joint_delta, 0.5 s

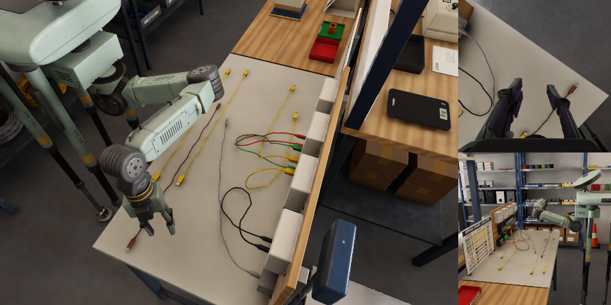R joints -13 108 77 107 -100 -93 -41, 597 -340 945, 20 -9 -98, -82 -57 -11, 46. Torso joints 590. Base. Camera 882 -548 1664, -23 56 -79, 92 38 0

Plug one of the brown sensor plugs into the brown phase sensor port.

R528473496615501539560500
